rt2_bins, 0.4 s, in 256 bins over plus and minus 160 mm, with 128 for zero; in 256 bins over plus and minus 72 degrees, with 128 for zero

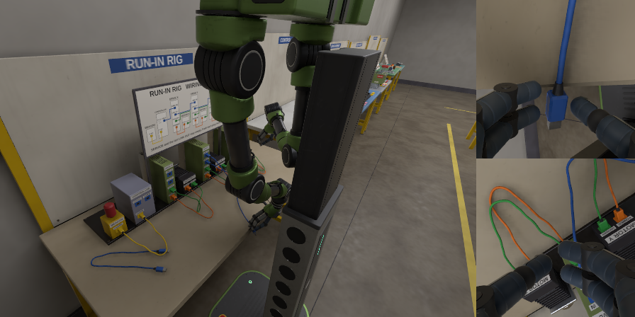R 345 -448 244, 41 8 -91, 41 88 26, 6, tips 0 -12 146, 12 11 146, -12 11 147. L 124 -59 11, 34 66 -66, -19 -64 -74, 25, tips 0 21 145, 12 -20 147, -12 -20 147. Base. Camera -254 650 843, 50 -71 -50, -80 -59 5

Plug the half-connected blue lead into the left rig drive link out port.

0 128 128 128 128 128 128 243 128 128 128 128 128 128 128 128 128 128 128 127 128 128 128 234 128 124 128 128 132 128 128 132 128 128 128 128
